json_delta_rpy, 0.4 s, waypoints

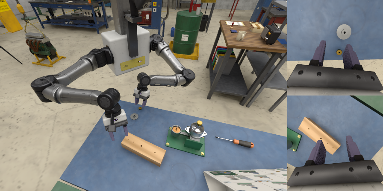R 576 -329 252, 41 -7 -91, -17 -99 0, 51. L 358 -100 124, 21 -30 -93, -85 -53 -2, 44. Base. Camera 909 -386 787, -63 36 -69, 51 86 -2

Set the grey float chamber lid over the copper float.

{"right": {"position": {"x": -0.1, "y": -0.2, "z": 0.0}}, "left": {"position": {"x": -16.5, "y": -34.8, "z": -44.9}, "rotation": {"roll": -1.6, "pitch": 0.0, "yaw": -0.7}}}
